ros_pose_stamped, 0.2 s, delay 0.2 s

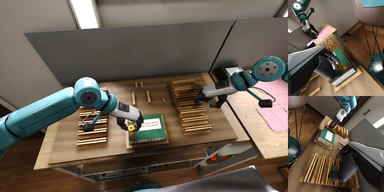R 369 -314 944, 0 0 -100, 41 91 0, 15, tips 17 26 106, 17 68 108, 6 44 75. L 356 -11 906, -9 1 -100, 8 100 0, 18, tips 15 -30 124, 24 -63 125, 6 -62 125. Base. Head -12 52. Camera 132 -15 1383, 60 -13 -79, -20 -98 0
right_pose: {position: {x: 0.3691, y: -0.3142, z: 0.9443}, orientation: {x: -0.212, y: -0.977, z: 0.001, w: 0.002}}
right_gripper: {position: 0.0154}
right_thumb: {thumb_x: 0.0169, thumb_y: 0.0256, thumb_z: 0.1061}
right_index: {index_x: 0.0175, index_y: 0.0684, index_z: 0.1080}
right_middle: {middle_x: 0.0065, middle_y: 0.0436, middle_z: 0.0745}
left_pose: {position: {x: 0.3565, y: -0.0106, z: 0.9060}, orientation: {x: -0.040, y: -0.998, z: -0.001, w: 0.043}}
left_gripper: {position: 0.0177}
left_thumb: {thumb_x: 0.0154, thumb_y: -0.0300, thumb_z: 0.1242}
left_index: {index_x: 0.0236, index_y: -0.0634, index_z: 0.1252}
left_middle: {middle_x: 0.0063, middle_y: -0.0621, middle_z: 0.1251}
base: {forward: 0.0000, left: 0.0000, turn_left: 0.000}
head: {pan: -0.206, tilt: 0.907}

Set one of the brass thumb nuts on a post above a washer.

right_gripper: {position: 0.0157}
right_index: {index_x: 0.0174, index_y: 0.0684, index_z: 0.1080}
right_middle: {middle_x: 0.0065, middle_y: 0.0437, middle_z: 0.0738}
left_pose: {position: {x: 0.3494, y: -0.0101, z: 0.9046}, orientation: {x: -0.039, y: -0.998, z: -0.001, w: 0.043}}
left_gripper: {position: 0.0026}
left_thumb: {thumb_x: 0.0161, thumb_y: -0.0423, thumb_z: 0.1207}
left_index: {index_x: 0.0226, index_y: -0.0581, index_z: 0.1234}
left_middle: {middle_x: 0.0061, middle_y: -0.0559, middle_z: 0.1228}
base: {forward: 0.0000, left: 0.0001, turn_left: 0.000}
head: {pan: -0.208, tilt: 0.906}
